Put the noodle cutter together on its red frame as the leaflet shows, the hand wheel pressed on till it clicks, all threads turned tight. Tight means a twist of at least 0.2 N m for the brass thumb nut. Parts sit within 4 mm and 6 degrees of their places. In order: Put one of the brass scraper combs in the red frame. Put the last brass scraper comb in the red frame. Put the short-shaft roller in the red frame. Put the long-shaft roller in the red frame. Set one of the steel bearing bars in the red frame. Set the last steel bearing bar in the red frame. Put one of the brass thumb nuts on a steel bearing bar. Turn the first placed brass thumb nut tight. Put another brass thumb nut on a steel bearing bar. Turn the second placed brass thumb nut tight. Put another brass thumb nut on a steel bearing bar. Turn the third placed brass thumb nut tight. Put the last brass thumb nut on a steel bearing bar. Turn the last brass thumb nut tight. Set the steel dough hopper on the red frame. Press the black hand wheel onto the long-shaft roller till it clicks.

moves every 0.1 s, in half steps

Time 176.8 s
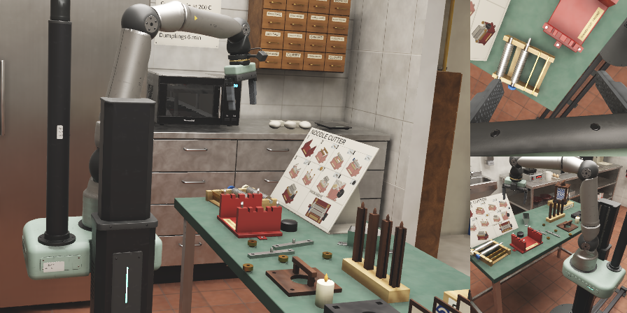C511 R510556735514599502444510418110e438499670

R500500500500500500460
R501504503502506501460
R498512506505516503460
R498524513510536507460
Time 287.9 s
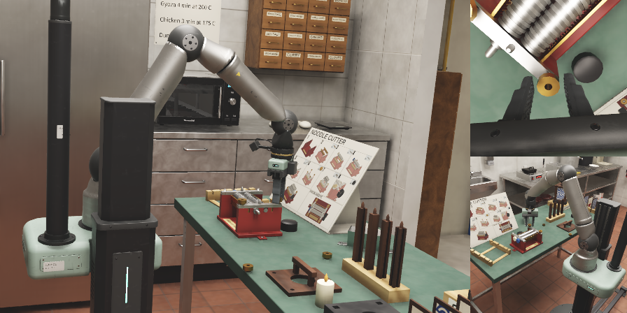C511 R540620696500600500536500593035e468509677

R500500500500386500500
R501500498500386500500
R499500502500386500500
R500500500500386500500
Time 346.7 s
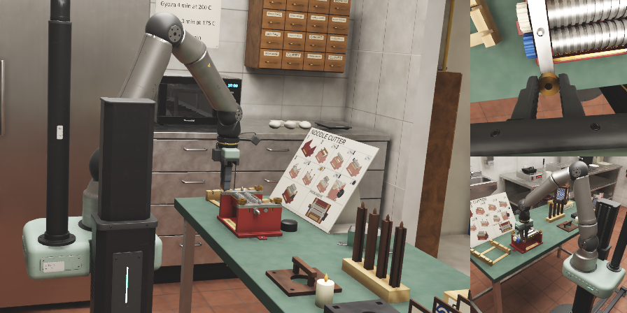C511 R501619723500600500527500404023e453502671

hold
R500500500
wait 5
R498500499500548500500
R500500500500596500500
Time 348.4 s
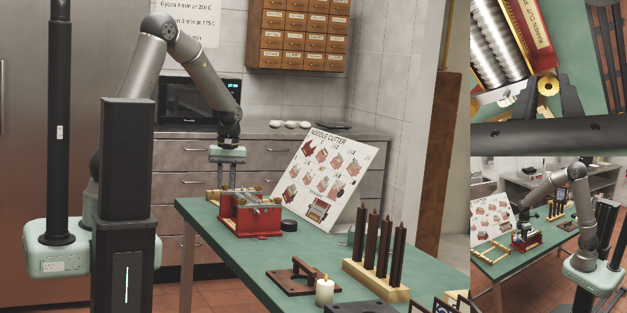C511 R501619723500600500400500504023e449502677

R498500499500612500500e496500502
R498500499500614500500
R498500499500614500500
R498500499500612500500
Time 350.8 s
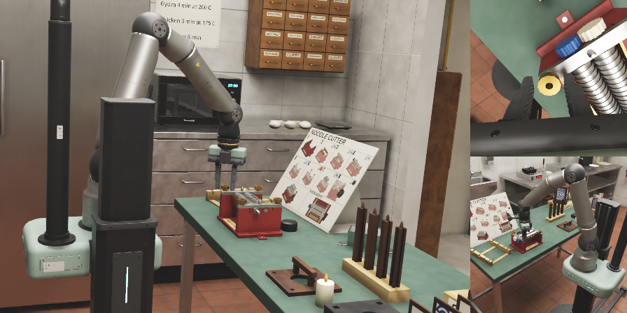C511 R500619723500600500600500491035e443503684

R500500500500388500500
R500500500500388500500e511498484
R501500498500388500500
R503500499500388500500
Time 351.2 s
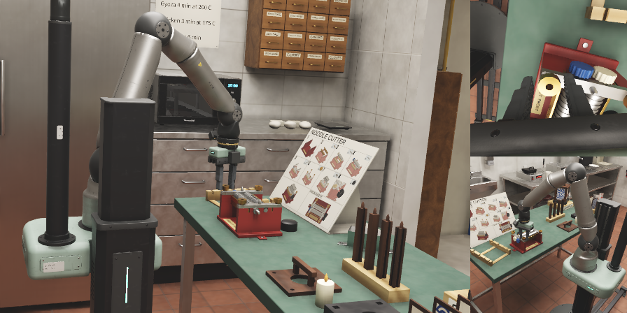C511 R501619723500600499572500570035e445502682

R499500502500388500500
R499500502500388500500
R500500500500388500500
R500500500500388500500
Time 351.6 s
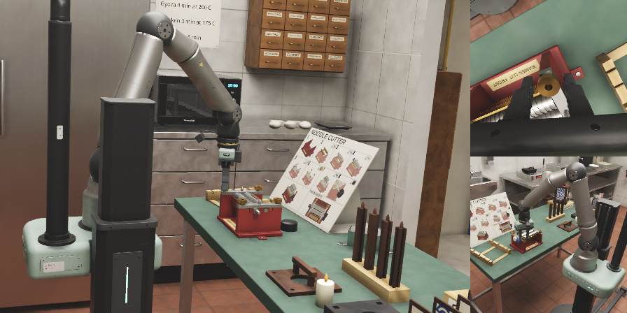C511 R501619723501600500493500600035e446502680

R500500500500388500500
R500502500500388500500
R500502500500390500500
R500500500500390500500
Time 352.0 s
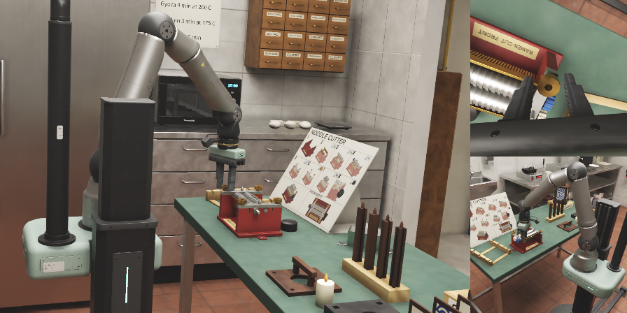C511 R501619723501600500427500568035e448502678

R500500500500388500500e512500486
R500500500500388500500
R501500498500388500500
R500500500500388500500
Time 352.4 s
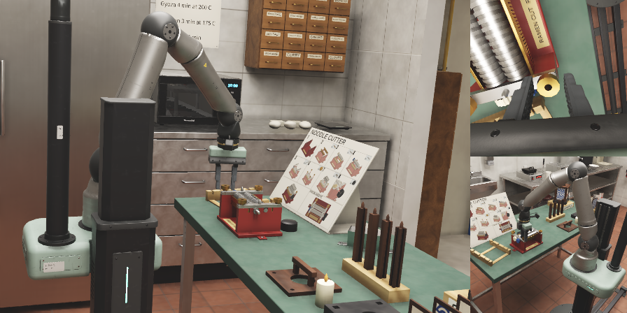C511 R501619723500600501401500489035e450502675

R500500500500388500500
R500500500500396500500
R500500500500436500500
R500500500500478500465
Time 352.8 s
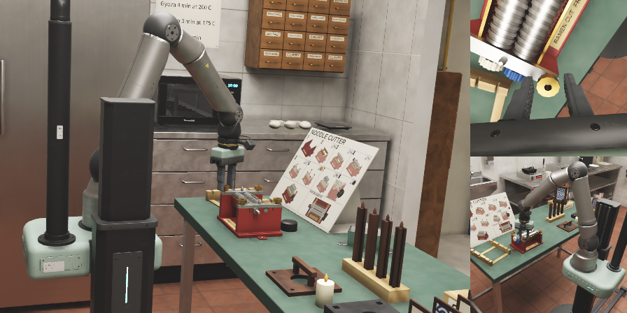C511 R501619723499600500440500420035e451502674

hold
hold
hold
R498500499500510500500
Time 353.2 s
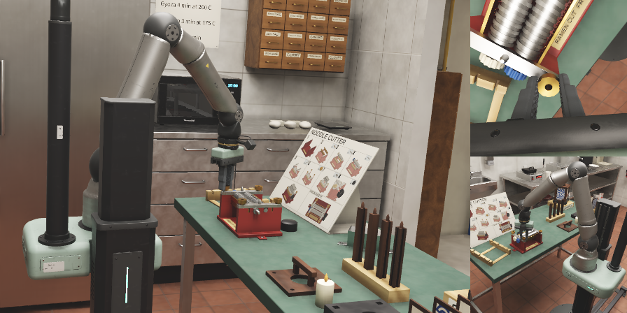C511 R501619723499600501441500419023e451502674

R498500499500548500500
R498500499500590500500
R498500499500610500500
R498500499500614500500
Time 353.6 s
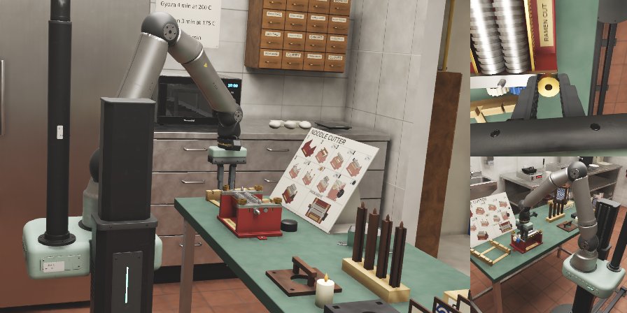C511 R501619723500600501403500474023e450502676

R498500499500614500500e495500504
R498500499499614502500
R498500499499614502500
R498500499500614500500
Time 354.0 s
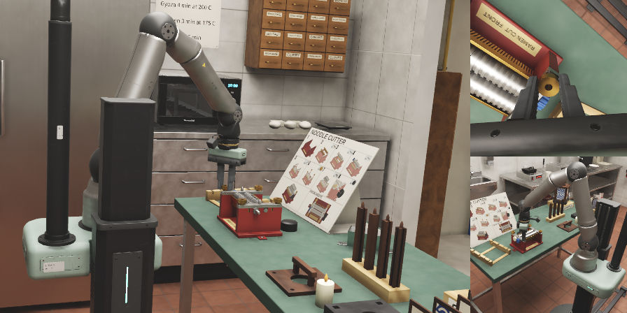C511 R501619723501600501418500558023e448502677

R498500499500612500500
R498500499499612502500
R498500499499612502500
R498500499500612500500
